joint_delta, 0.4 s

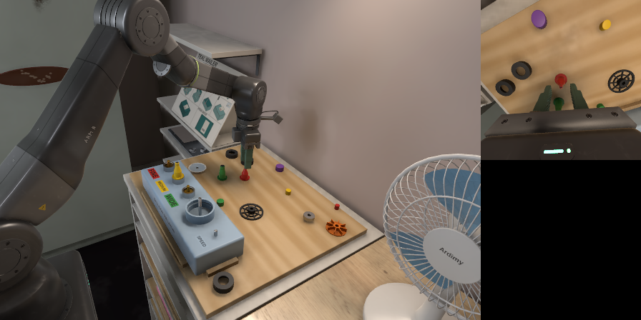R joints -23 55 59 0 66 41, 670 183 964, 0 0 -100, -31 -95 0, 37. Torso joints 508. Base. Camera 200 -486 1464, 48 71 -52, 85 -53 5

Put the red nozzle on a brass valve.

R501530513500457499500 B500500500
